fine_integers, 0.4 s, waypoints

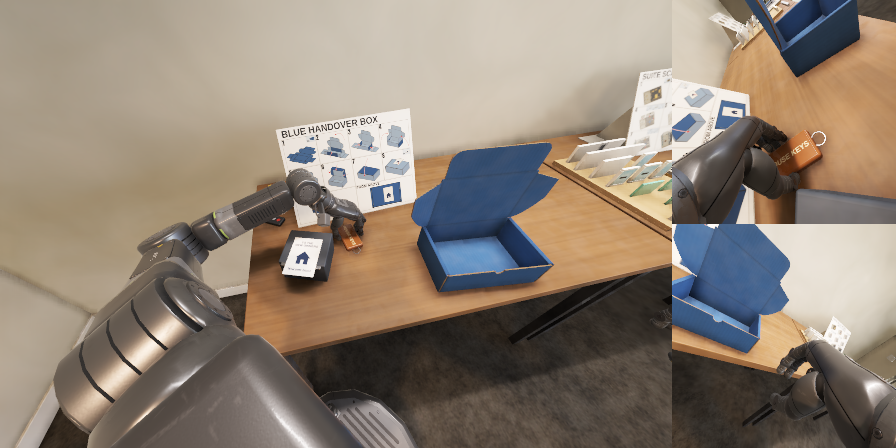R 497 -241 940, 30 15 -94, 83 44 33, 30, tips 15 24 124, 24 69 125, 7 69 125, -10 40 66, -21 39 60. L 447 346 819, -1 0 -100, -86 51 1, 51, tips 17 -19 124, 21 -89 128, 4 -80 126, -12 -84 122, -27 -86 109. Base. Head 41 42. Camera 99 55 1329, 50 49 -71, 65 -76 -6
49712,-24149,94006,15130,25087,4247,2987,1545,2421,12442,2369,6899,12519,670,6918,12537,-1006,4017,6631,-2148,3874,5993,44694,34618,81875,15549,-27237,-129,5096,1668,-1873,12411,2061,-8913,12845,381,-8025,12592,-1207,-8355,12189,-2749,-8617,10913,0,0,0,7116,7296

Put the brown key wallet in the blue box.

49726,-24157,94005,15129,25083,4254,3025,1579,2344,12439,2367,6904,12517,672,6910,12538,-1011,4014,6676,-2127,3870,5999,44452,33517,89854,15494,-27288,-117,3621,1457,-3151,12201,2070,-8997,12831,379,-6685,12272,-1208,-8297,12188,-2749,-8479,10914,-4,7,-2,7109,7296
